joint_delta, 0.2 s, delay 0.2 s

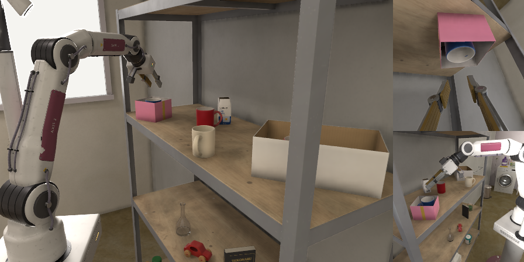R joints -61 18 75 9 37 -11, 337 633 1271, 29 72 -62, -93 38 0, 40. Camera 398 -757 1460, 9 95 -29, 100 -10 -1

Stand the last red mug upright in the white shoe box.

R627448601709465242500
